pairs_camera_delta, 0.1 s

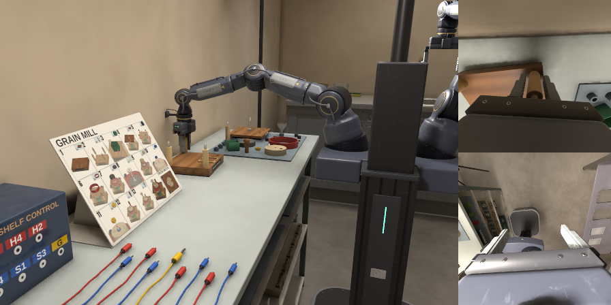R 878 -352 1563, 0 96 26, 94 9 -33, 110. L -191 -20 1646, 0 97 26, 44 -23 87, 36. Base. Camera 474, 0 -96 -27

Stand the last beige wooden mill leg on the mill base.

R: position x=+0 y=+0 z=+0 rotation rx=+0.1 ry=+0.0 rz=+0.0 | L: position x=-1 y=-5 z=-1 | base forward=+0 left=+0 turn_left=+0.0
